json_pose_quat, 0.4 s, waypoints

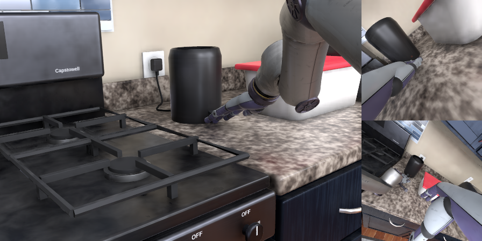R 472 -136 257, 0 0 -100, 100 5 0, 106, tips 16 -12 136, 28 115 137, 5 116 138, -18 116 134. L 731 23 -23, 14 1 -99, -99 -6 -14, 33, tips 61 -114 82, 33 -159 106, 6 -168 113, -22 -161 106. Camera -15 505 255, 89 -38 -24, -40 -92 -3
{"right": {"position": [0.472, -0.136, 0.257], "rotation": [0.000, 0.689, 0.725, 0.000], "gripper": 0.106, "thumb": [0.016, -0.012, 0.136], "index": [0.028, 0.115, 0.137], "middle": [0.005, 0.116, 0.138], "ring": [-0.018, 0.116, 0.134]}, "left": {"position": [0.731, 0.023, -0.023], "rotation": [0.049, -0.727, 0.683, -0.048], "gripper": 0.033, "thumb": [0.061, -0.114, 0.082], "index": [0.033, -0.159, 0.106], "middle": [0.006, -0.168, 0.113], "ring": [-0.022, -0.161, 0.106]}}

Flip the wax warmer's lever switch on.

{"left": {"position": [0.730, 0.023, -0.009], "rotation": [0.051, -0.727, 0.683, -0.049], "gripper": 0.034, "thumb": [0.061, -0.115, 0.082], "index": [0.034, -0.158, 0.106], "middle": [0.005, -0.171, 0.110], "ring": [-0.022, -0.160, 0.106]}}
